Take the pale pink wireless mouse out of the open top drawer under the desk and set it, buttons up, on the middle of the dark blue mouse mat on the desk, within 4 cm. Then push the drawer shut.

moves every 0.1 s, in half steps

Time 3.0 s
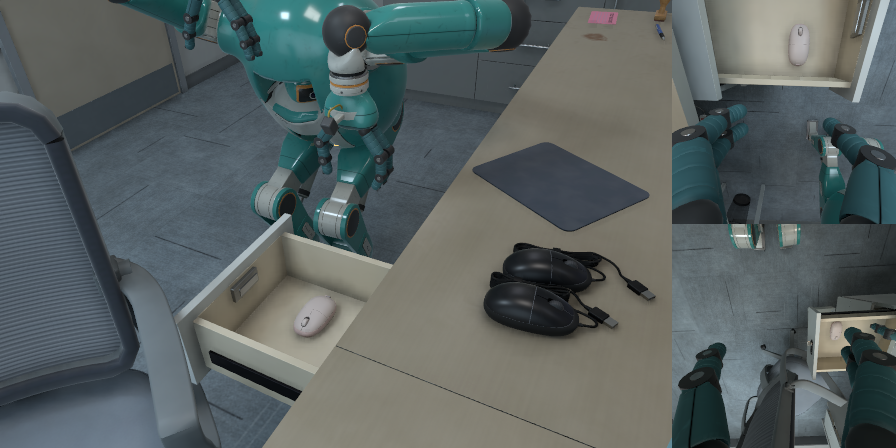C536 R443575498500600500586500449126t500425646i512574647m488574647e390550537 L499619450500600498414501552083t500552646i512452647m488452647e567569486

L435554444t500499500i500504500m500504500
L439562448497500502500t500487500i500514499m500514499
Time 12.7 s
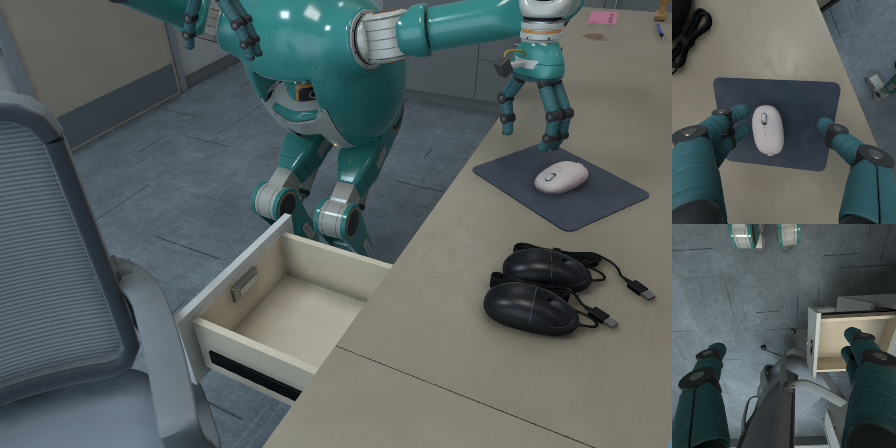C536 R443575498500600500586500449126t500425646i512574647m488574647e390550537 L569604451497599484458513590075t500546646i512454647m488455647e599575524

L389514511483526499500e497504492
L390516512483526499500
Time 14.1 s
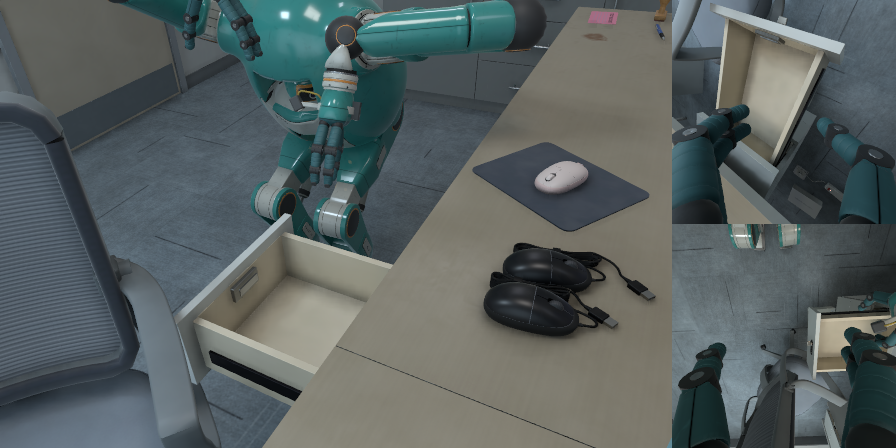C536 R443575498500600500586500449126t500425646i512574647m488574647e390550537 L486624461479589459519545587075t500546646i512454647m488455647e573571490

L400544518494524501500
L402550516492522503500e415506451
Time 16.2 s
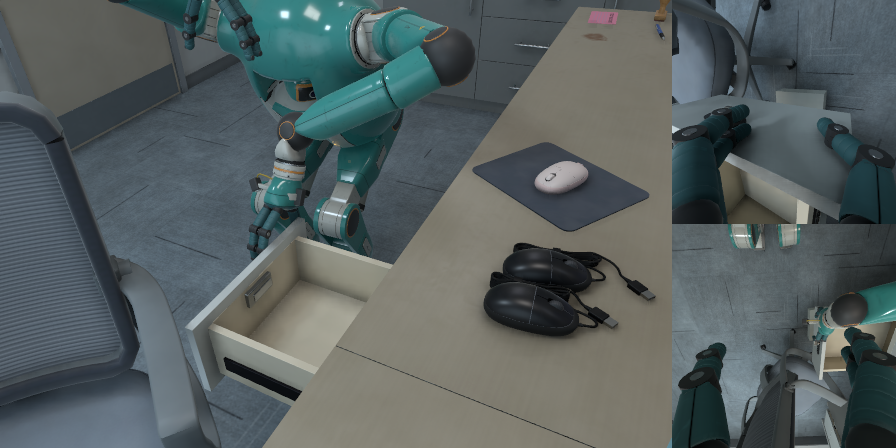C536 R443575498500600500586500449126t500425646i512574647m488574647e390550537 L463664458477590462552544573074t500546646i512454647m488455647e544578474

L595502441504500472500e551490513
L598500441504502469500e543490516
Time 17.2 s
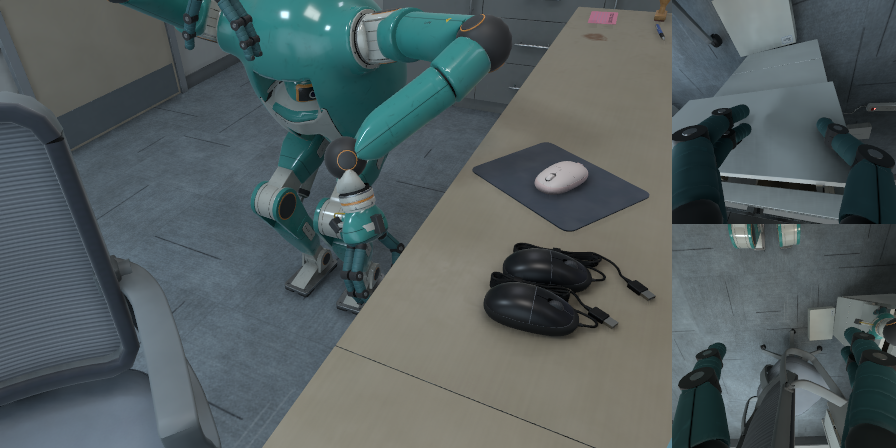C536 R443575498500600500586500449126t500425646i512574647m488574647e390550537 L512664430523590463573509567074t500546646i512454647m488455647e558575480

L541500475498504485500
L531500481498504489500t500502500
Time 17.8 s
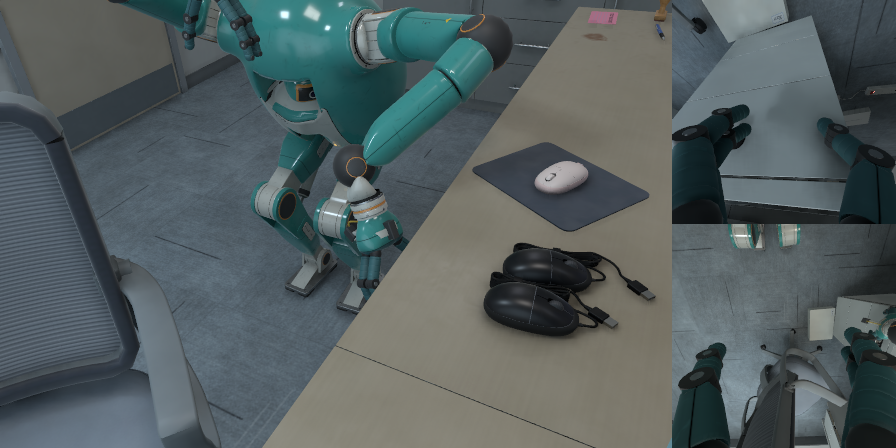C536 R443575498500600500586500449126t500425646i512574647m488574647e390550537 L518664426529588462575504566074t500546646i512454647m488455647e558575480

Lt500503500
hold
L508500495
L513500494
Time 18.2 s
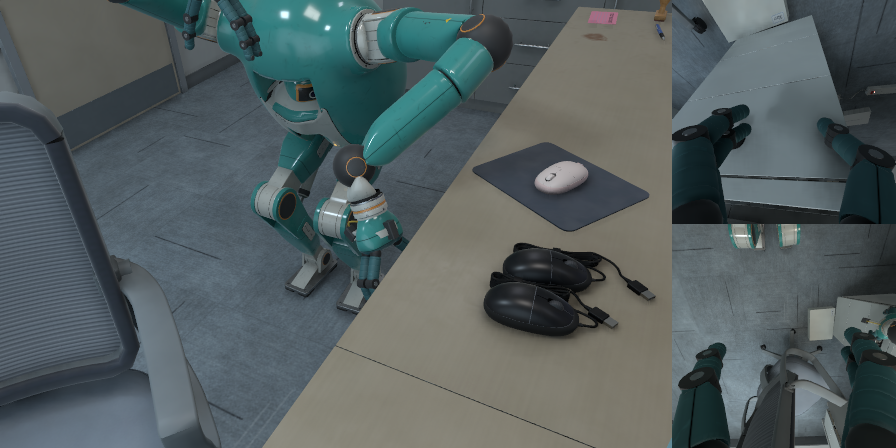C536 R443575498500600500586500449126t500425646i512574647m488574647e390550537 L518664426529588462575504566074t500546645i512454647m488455647e559575480

L518500491
L520500487
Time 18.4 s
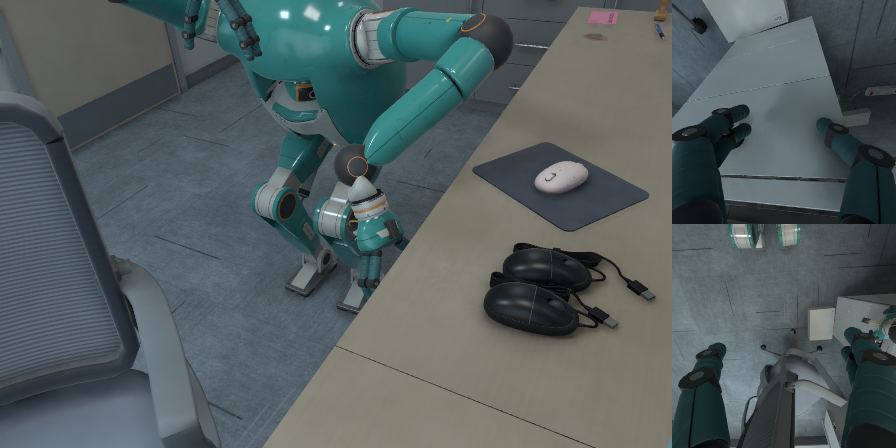C536 R443575498500600500586500449126t500425646i512574647m488574647e390550537 L518664426529588462575505566074t500545645i512454647m488455647e559575480

L500500500499502498500
Lt500505500
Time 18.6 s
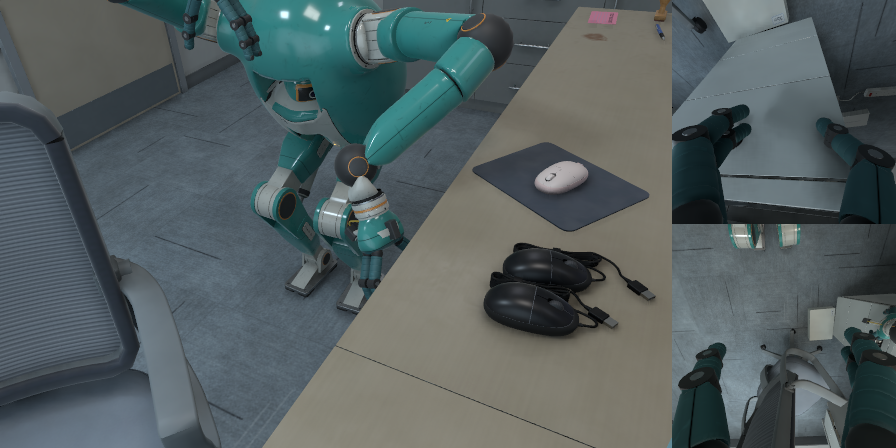C536 R443575498500600500586500449126t500425646i512574647m488574647e390550537 L518664426529588462574505567074t500545645i512454647m488455647e559575480

hold
hold
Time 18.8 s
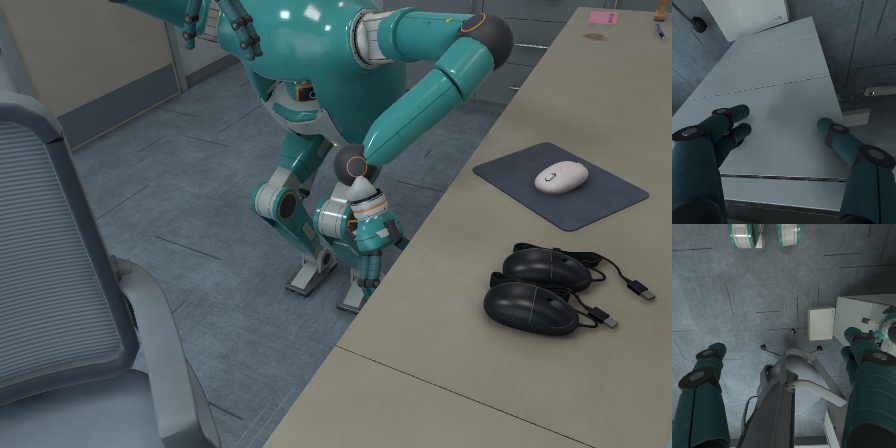C536 R443575498500600500586500449126t500425646i512574647m488574647e390550537 L518664426529588462574505567075t500547645i512454647m488455647e559575480

hold
hold
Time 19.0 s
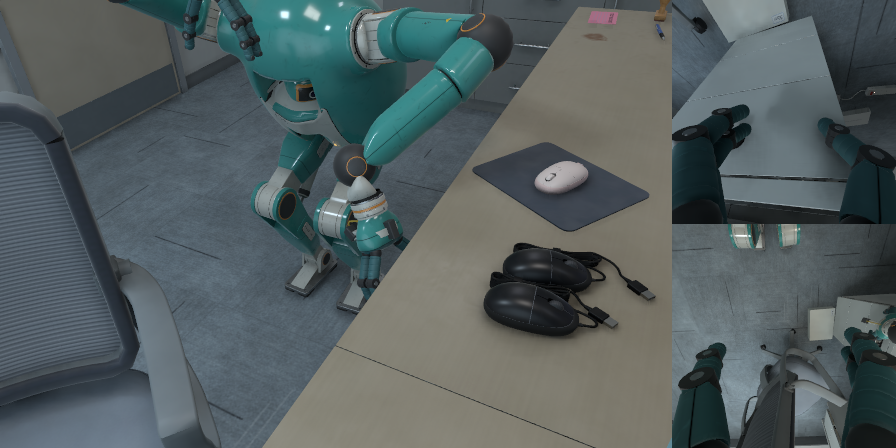C536 R443575498500600500586500449126t500425646i512574647m488574647e390550537 L518664426529588462575505566075t500547645i512454647m488455647e559575480

L485500507501504497500
L468500517
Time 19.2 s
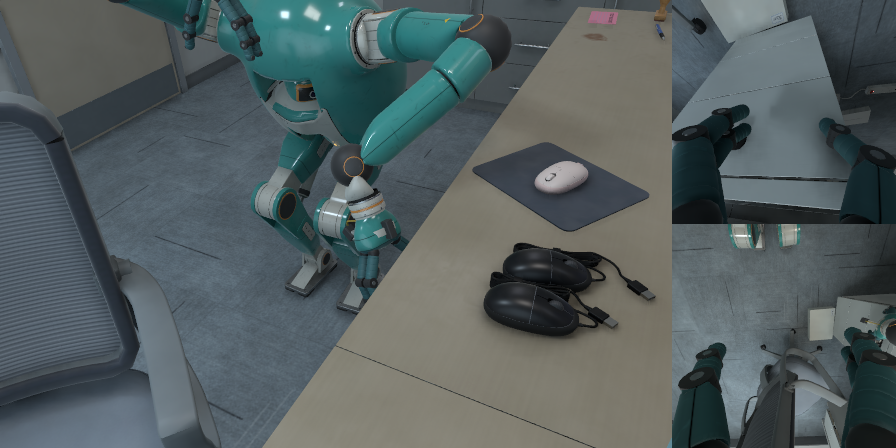C536 R443575498500600500586500449126t500425646i512574647m488574647e390550537 L516664427529587461576503565077t500549645i512454647m488455647e558575480

L446494531500502500500t500500501
L436486537t500498500
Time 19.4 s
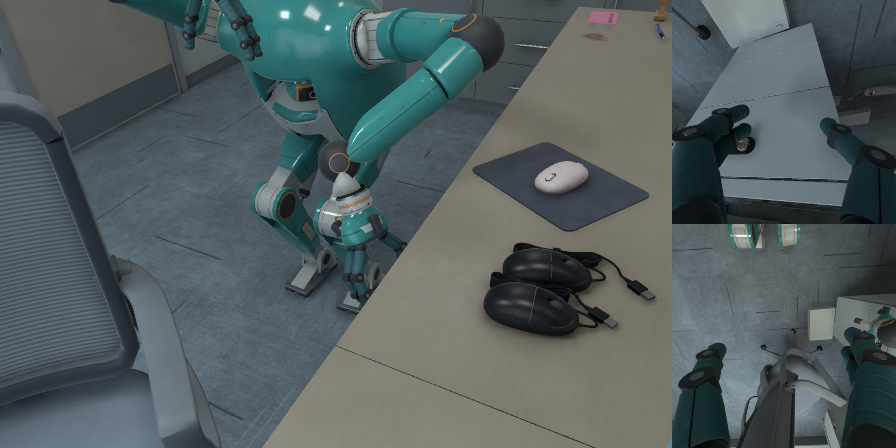C536 R443575498500600500586500449126t500425646i512574647m488574647e390550537 L510663431529587461576504565078t500549646i512454647m488455647e555575478

L436484537t500497500
L446484531e468498490
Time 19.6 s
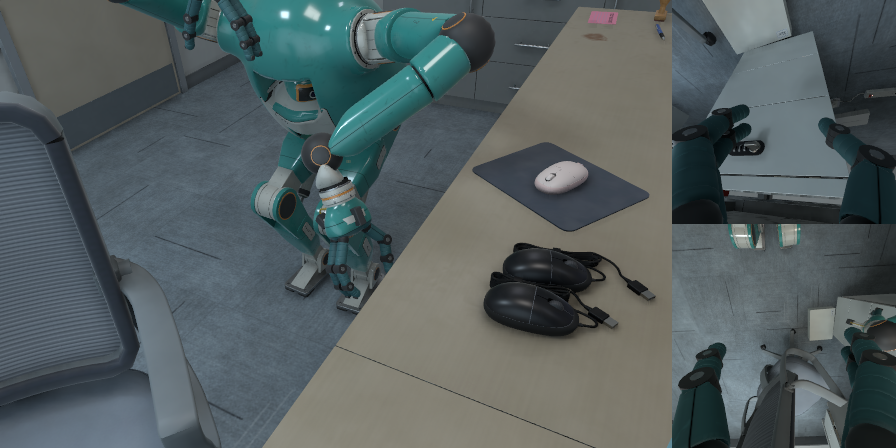C536 R443575498500600500586500449126t500425646i512574647m488574647e390550537 L504661434529587461576504565076t500547645i512454647m488455647e550573477

L469490519
L490498506
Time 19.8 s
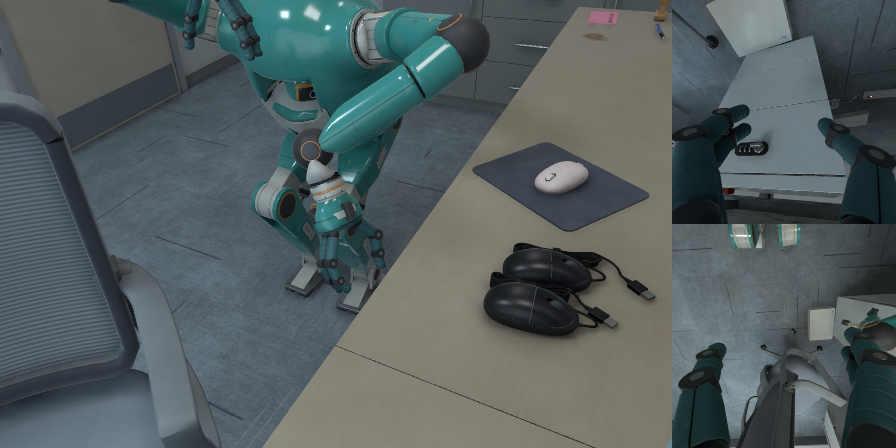C536 R443575498500600500586500449126t500425646i512574647m488574647e390550537 L501660436529587461576504565075t500547645i512454647m488455647e548574476

hold
hold
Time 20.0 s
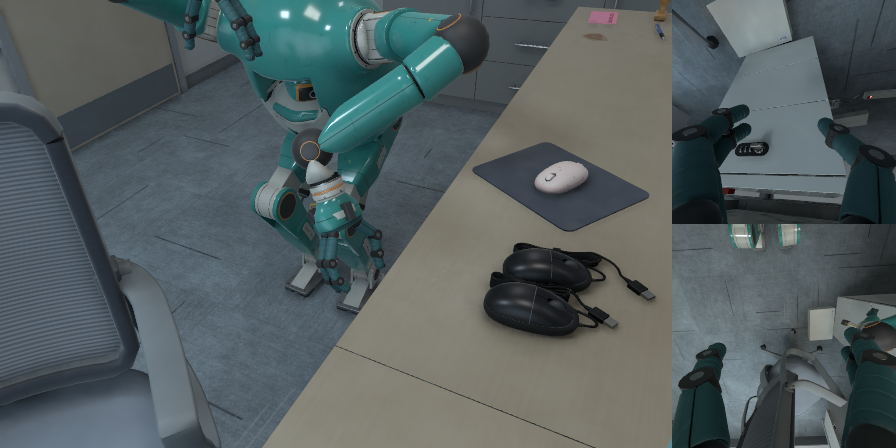C536 R443575498500600500586500449126t500425646i512574647m488574647e390550537 L501660436529587461576504565075t500547645i512454647m488455647e548574476

hold
hold
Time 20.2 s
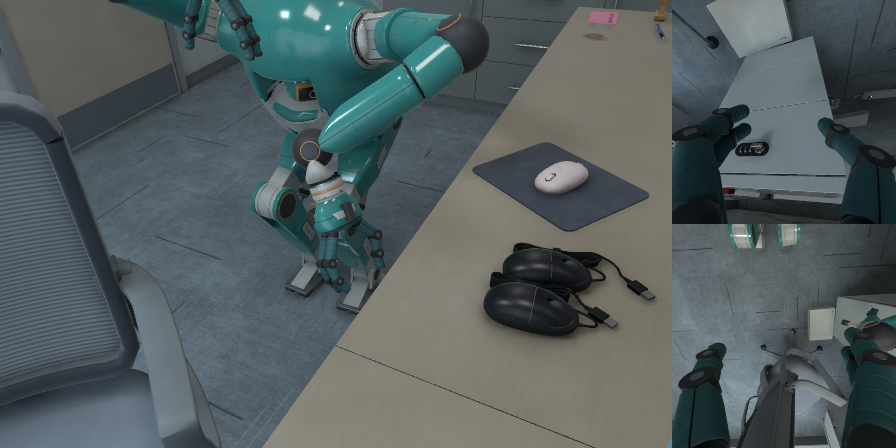C536 R443575498500600500586500449126t500425646i512574647m488574647e390550537 L501660436529587461576504565075t500547645i512454647m488455647e548574476

hold
hold
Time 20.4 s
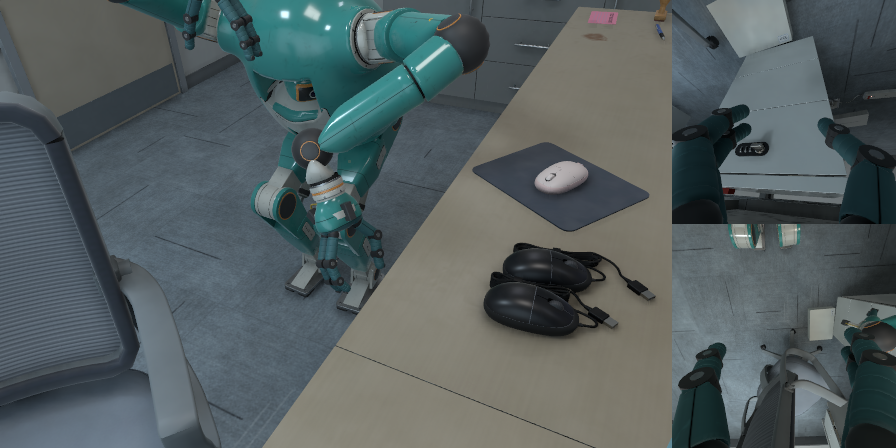C536 R443575498500600500586500449126t500425646i512574647m488574647e390550537 L501660436529587461576504565075t500547645i512454647m488455647e548574476

hold
hold
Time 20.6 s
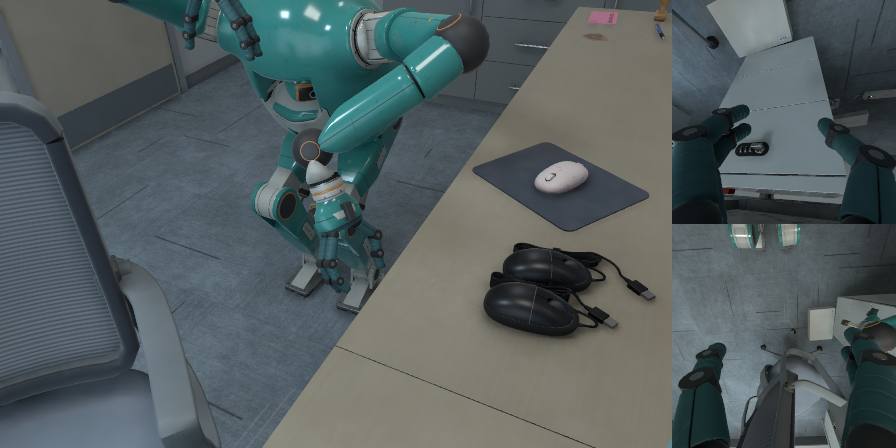C536 R443575498500600500586500449126t500425646i512574647m488574647e390550537 L501660436529587461576504565075t500547645i512454647m488455647e548574476

done
